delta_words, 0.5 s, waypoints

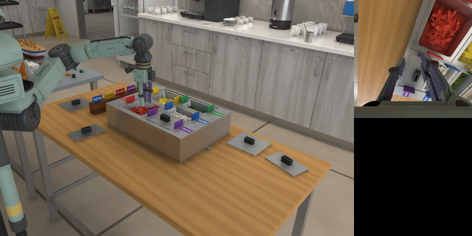R -129 544 1266, 0 100 1, 38 -1 93, 38. Base. Camera 750, 1 44 90, 100 -2 0

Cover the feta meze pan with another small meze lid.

R left 147 down 31 away 33 ccw 33 B500500500
